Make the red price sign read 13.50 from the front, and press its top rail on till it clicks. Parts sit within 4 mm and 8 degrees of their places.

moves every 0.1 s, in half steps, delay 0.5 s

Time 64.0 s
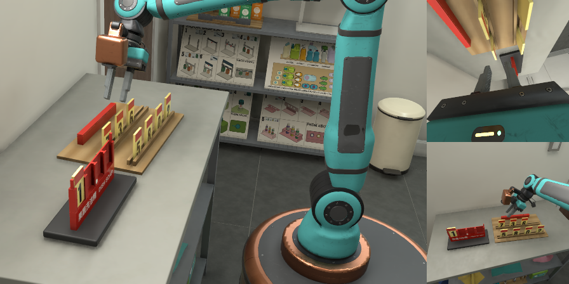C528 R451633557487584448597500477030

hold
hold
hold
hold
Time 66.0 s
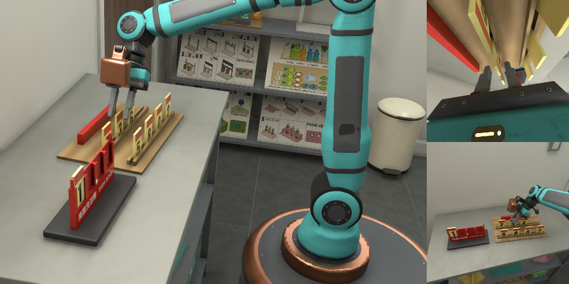C528 R451650566487585448597500477030

R502494501
R502480501
R502462501
R502440500
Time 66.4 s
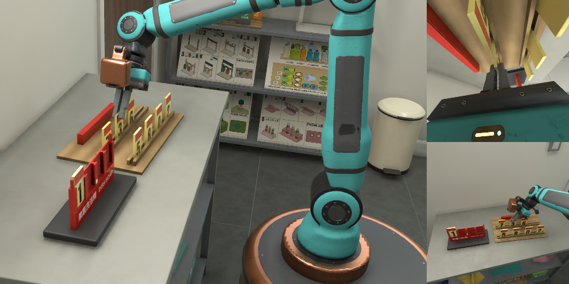C528 R451650566487585448597500477005

R501422496
R501402477
R500390455500498500500
R498396424
R499412400
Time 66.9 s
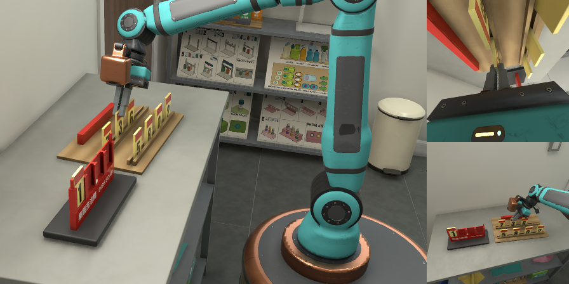C528 R452647566488585448597500477005

R499434381498498500500
R499452371498498500500
R498468365498496500500
R498476361
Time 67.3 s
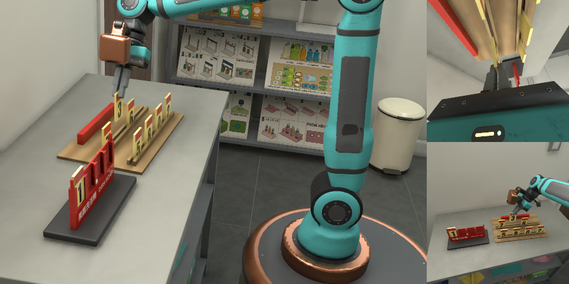C528 R451632563487585448597500477005

R499480361
R499480361498498500500
R500482365
R499484367498498500500
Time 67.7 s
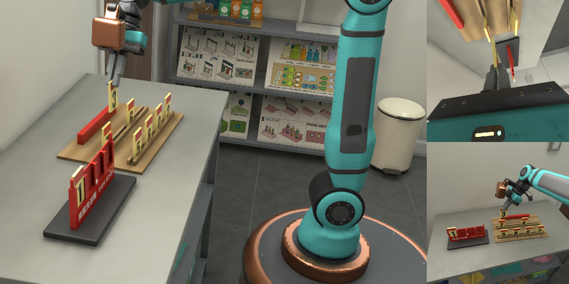C528 R451619544488585449598500478005

R499486376
R499490382498498500500
R499494394
R500502406
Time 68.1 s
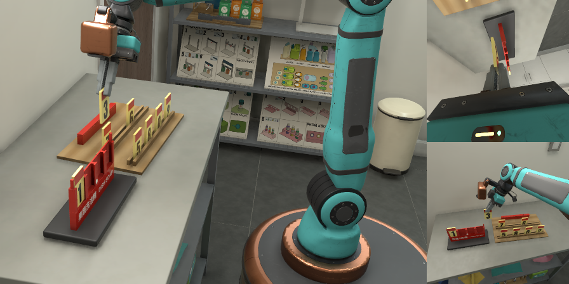C528 R450615520489585449598500479005

R499514431
R500520455
R502518479
R503510493
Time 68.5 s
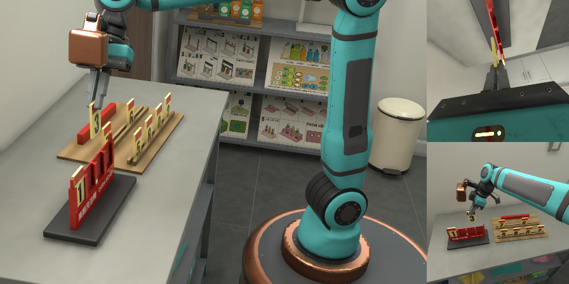C528 R450613497490585448598500480005

hold
hold
hold
R502498502
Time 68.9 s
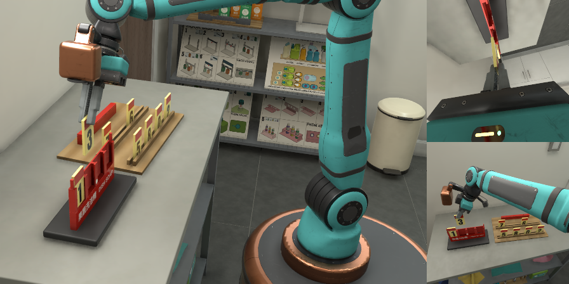C528 R449615484490585448598500481005

hold
R503498504
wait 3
R502508502
R502520502
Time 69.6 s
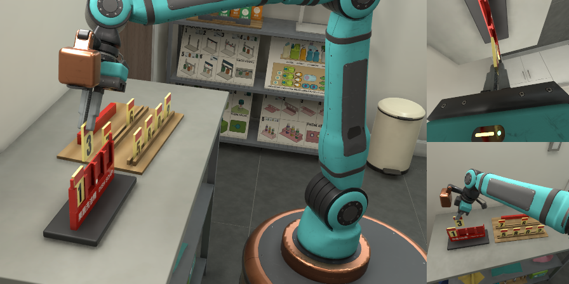C528 R449617482490585448598500481005

R502530500
R502532500
R502532502
R502530502
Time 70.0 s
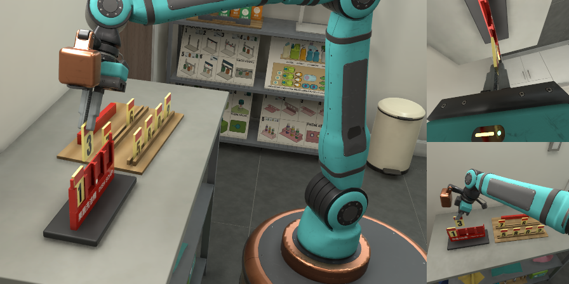C528 R449617483490585448598500481005

R502536502
R502544502
R502548502
R502546502
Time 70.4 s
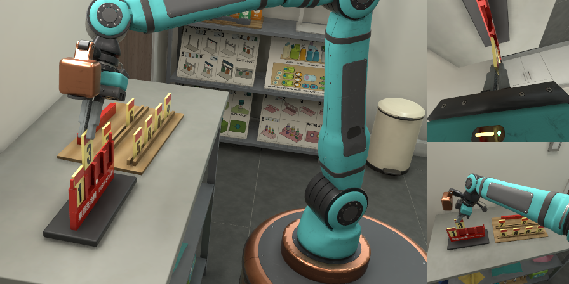C528 R449623483490585448598500481005

R502536502
R502526502
R502514502500500502500
hold
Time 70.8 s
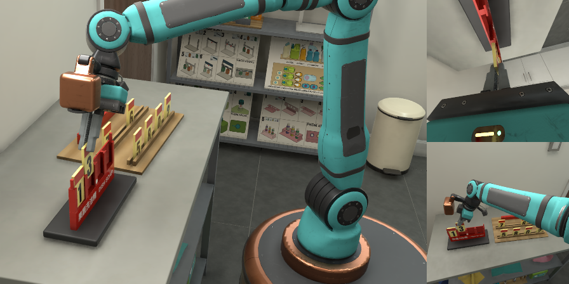C528 R449630483490585448598500481005

hold
hold
R502498502500500500525
hold
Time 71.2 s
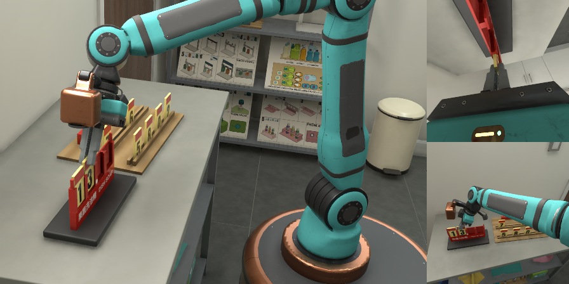C528 R449637483490585448598500481005

hold
hold
R502490500
R502476500
R507458513
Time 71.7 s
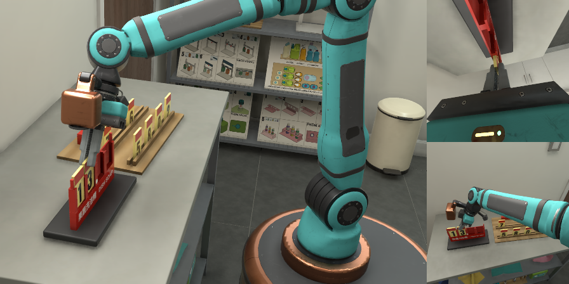C528 R449637483490585448598500481008

R513440536
R521444567500502500500
R528462594
R534486612
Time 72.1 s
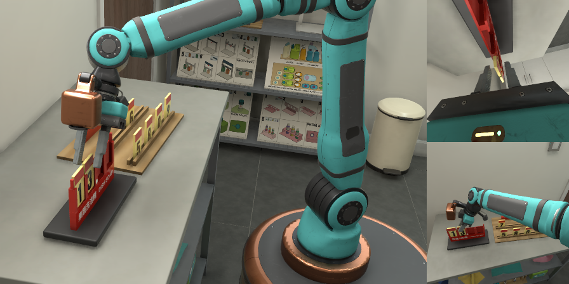C528 R449637483490585448598500481030

R536500621502502500500
R537508621502504500500
R536514619
R536516615502504500500
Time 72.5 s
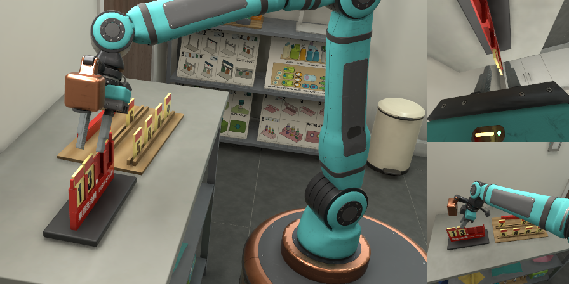C528 R451629488489585448598500481030

R534518611
R531520604
R528524596502502500500
R526528586
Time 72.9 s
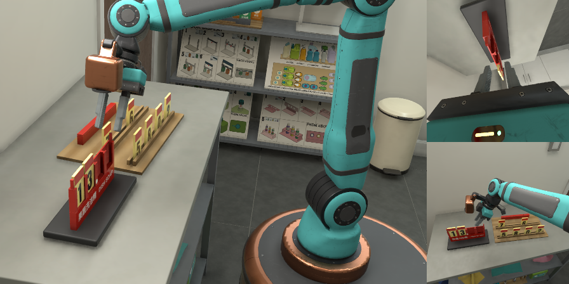C528 R456628508489585448598500479030

R523534575
R519538553
R511538530
R505530513
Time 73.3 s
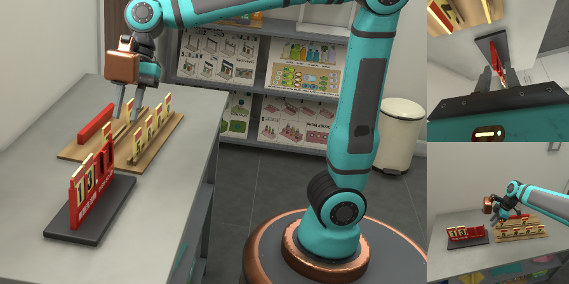C528 R462631527488585448597500477030

R503516503
hold
hold
hold
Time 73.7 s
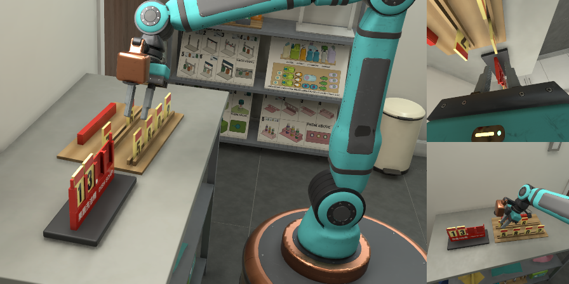C528 R466637541487585449597500477030

hold
hold
hold
hold
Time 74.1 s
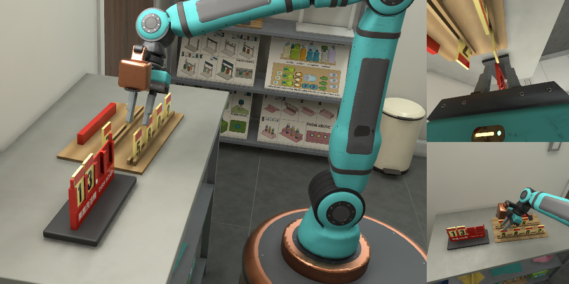C528 R466641542488585449597500477030

R500498500
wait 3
R504506499
R504514501
R502530501
R502538501
R502538500
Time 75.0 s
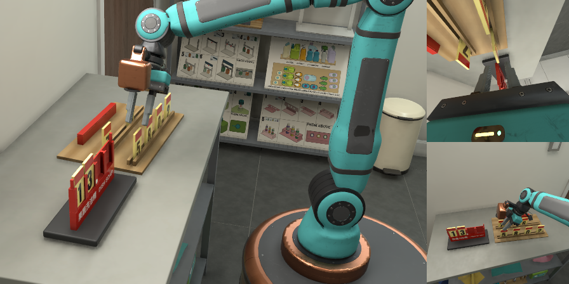C528 R466641542488585449597500477030

R502528500
R502516500
hold
hold
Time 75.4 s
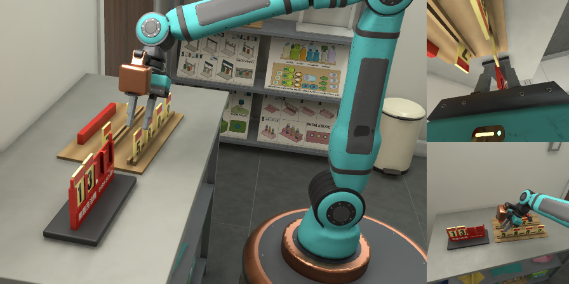C528 R466645542488585449597500477030

hold
R502498501500500500470
hold
hold
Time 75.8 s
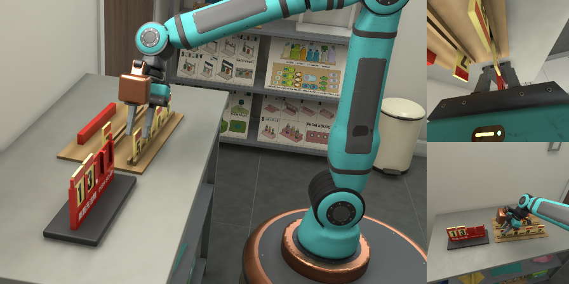C528 R466650542488585449597500477030

hold
R502494500
R502482500
R502466500
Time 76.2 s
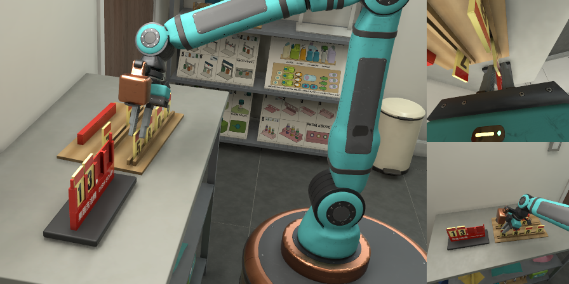C528 R466650542488585449597500477006

R502446501
R500428498
R497408488
R494392473500498500500
R486390450500496500500
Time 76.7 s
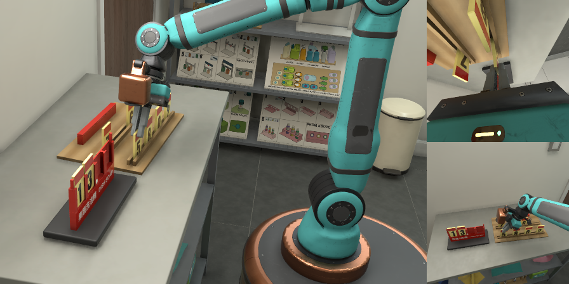C528 R466649542488585449597500477005

R479398429
R473416408498496500500
R469432396
R468450388498496500500
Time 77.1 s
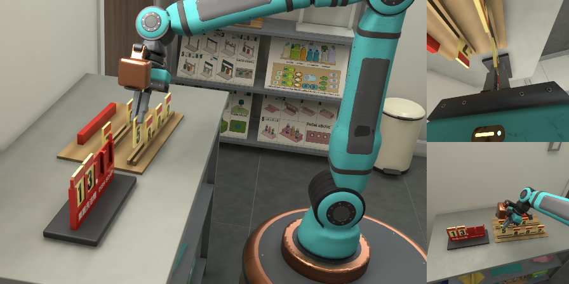C528 R466638542488585449597500477005

R466462387
R469470390
R471480396498498500500
R474492407
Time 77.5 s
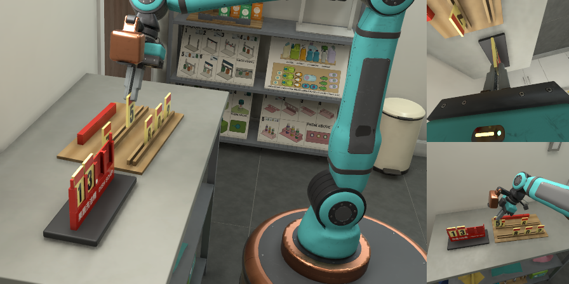C528 R463620531489586450598500479005

R477508423
R486520448
R492526471
R498520490
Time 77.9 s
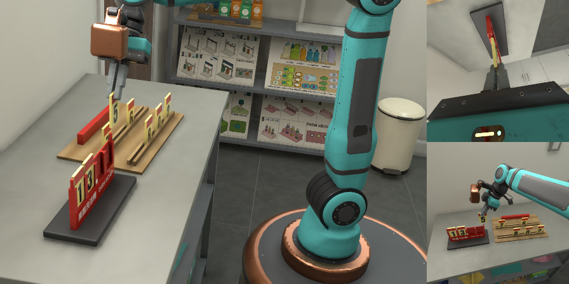C528 R456613511490586449598500480005

R502512500
R502504502
hold
hold
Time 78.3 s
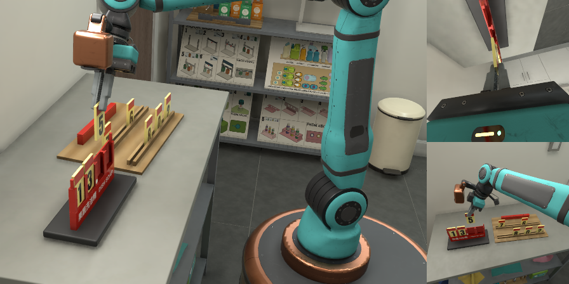C528 R452614496490585449598500481005

hold
hold
hold
hold
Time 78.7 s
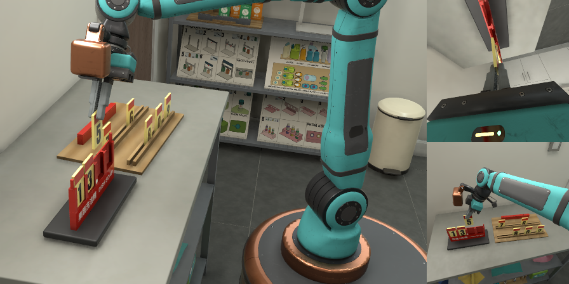C528 R452617495490585448598500481005

R505498503
hold
hold
R502496502
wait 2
R502508502
R500518502
R500528502
R500532502
R502532502
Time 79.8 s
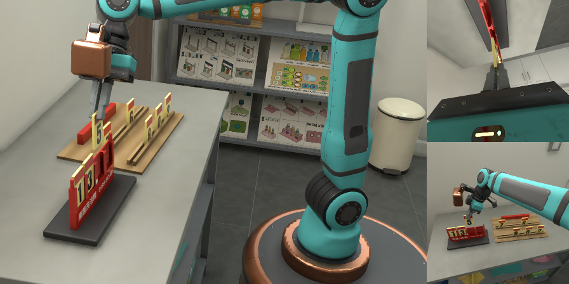C528 R452617495490585449598500481005

R502532502
R502536502
R502542502
R502548502
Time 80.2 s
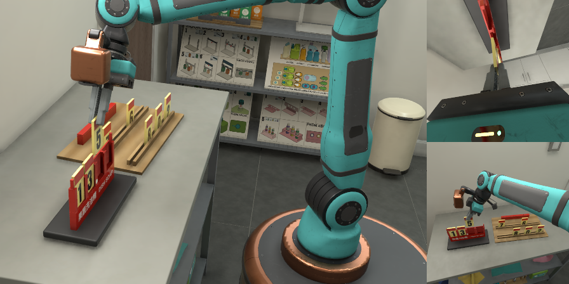C528 R451621495490585449598500481005

R502548502
R502538502
R502528502
hold
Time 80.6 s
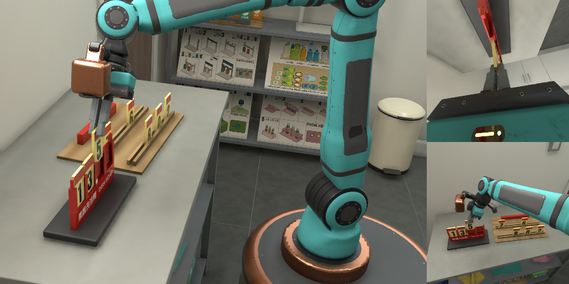C528 R451627495490585448598500481005

R502504502
hold
hold
R502498500500500500525
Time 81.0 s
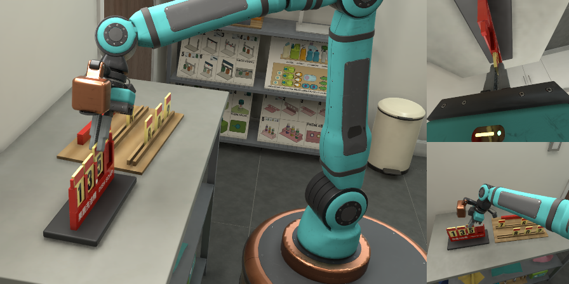C528 R451636495490585448598500481005

hold
hold
hold
R502488502
R502474502
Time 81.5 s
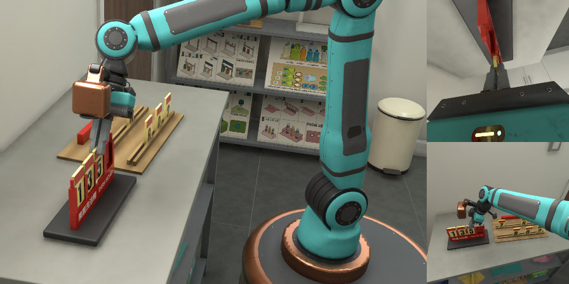C528 R451637495490585449598500481005

R507454517
R514440540
R522442573
R529460600500502500500
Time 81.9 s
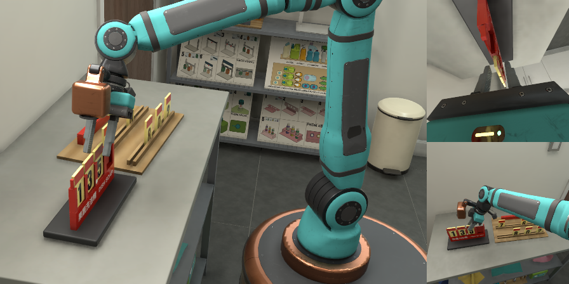C528 R451637495490585449598500481030

R535482618
R538496625502502500500
R539504627502502500500
R538508627
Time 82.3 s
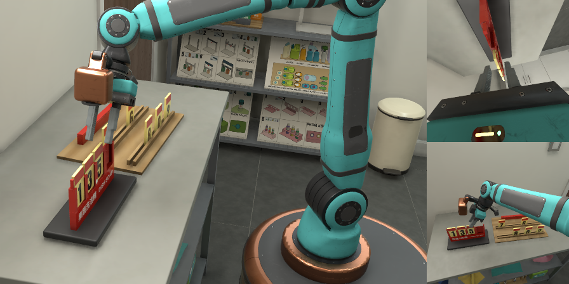C528 R452630499490585449598500481030

R538510627502502500500
R536512627504502499500
R538512625504502499500
R537512625
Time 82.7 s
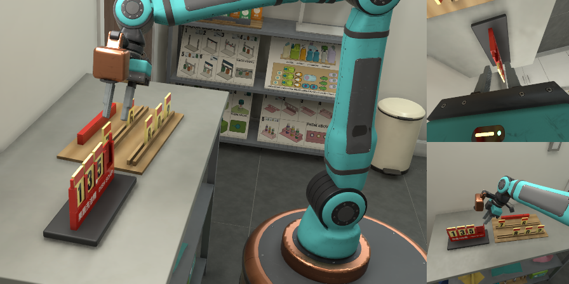C528 R458627519490585449598500480030

R536512621502502500500
R534514618
R532518610502502500500
R531520604504502499500
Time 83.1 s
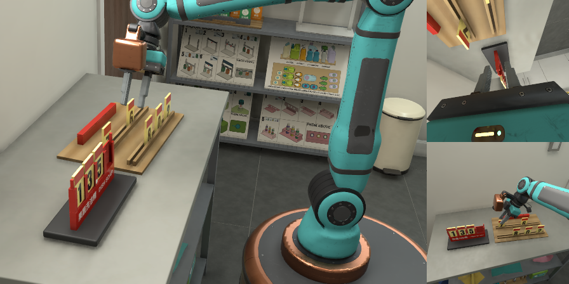C528 R464629541489586449598500479030

R527524592
R524532579
R518538559
R512540534
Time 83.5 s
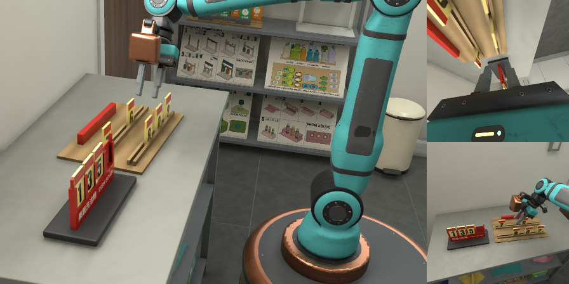C528 R470631562488586450597500478030

R506532515
hold
hold
hold
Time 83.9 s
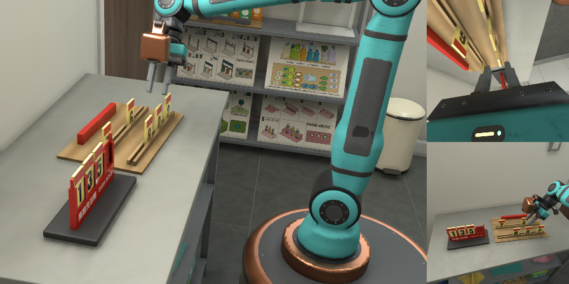C528 R475636578488586451597500477030

R502498500
hold
hold
hold
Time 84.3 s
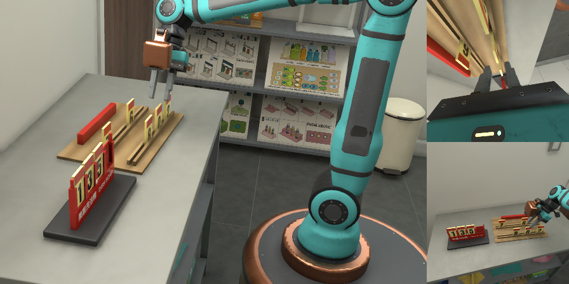C528 R476641581488587451597500477030

R501498498
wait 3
R500506500
R500516500
R502530500
R502540500
R502538500
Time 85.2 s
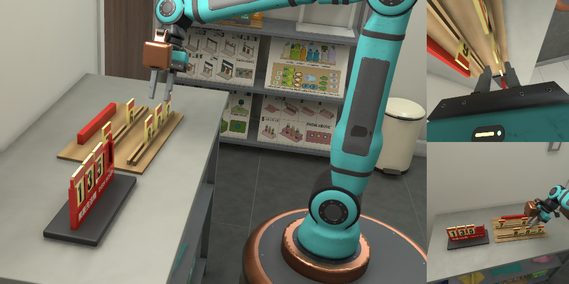C528 R476641581488587451597500477030

R502530500
hold
hold
R502500500
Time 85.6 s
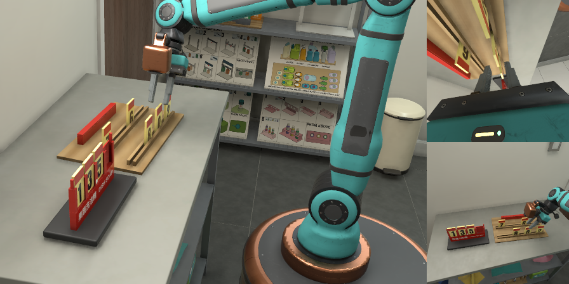C528 R475645581488587451597500477030

hold
hold
R502498500500500500470
hold
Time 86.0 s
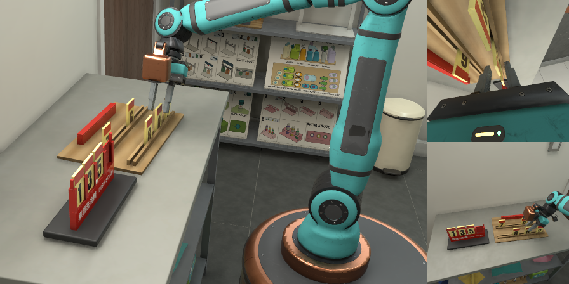C528 R475650581488587451597500477030

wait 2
R502496500
R502482500
R502466500
R502444500
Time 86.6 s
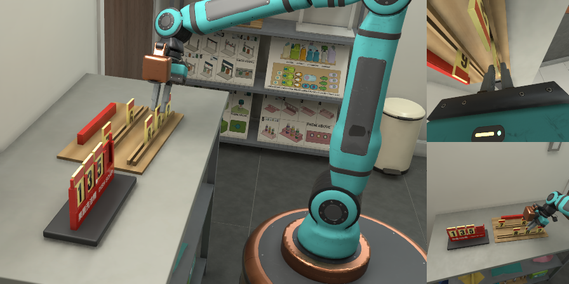C528 R476650581488587451597500477006

R501428498
R496408484
R492396467
R484398440498498500500
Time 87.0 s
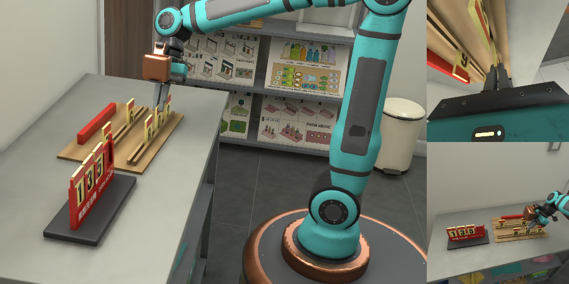C528 R476649581488587451597500477005

R478408415
R470430396498498500500
R467446384
R466462378498496500500
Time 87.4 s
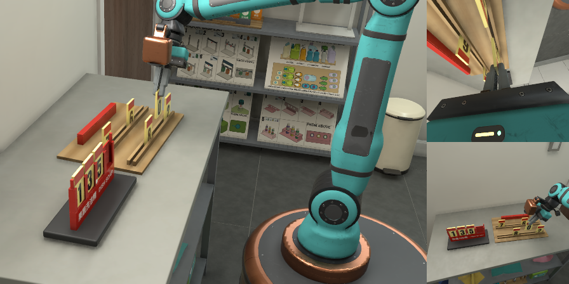C528 R475636580488587452597500477005

R466472374
R464476373
R465480372498498502500
R466482376
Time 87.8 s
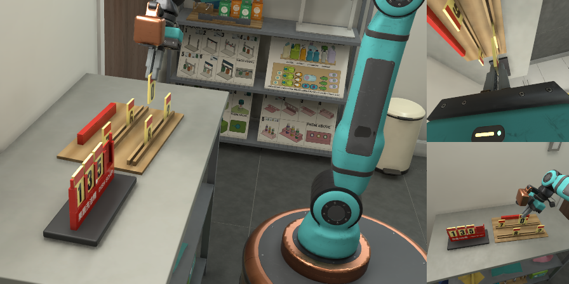C528 R471621565489587452597500478005

R468484382498498500500
R469486388498498500500
R471492394
R473496403
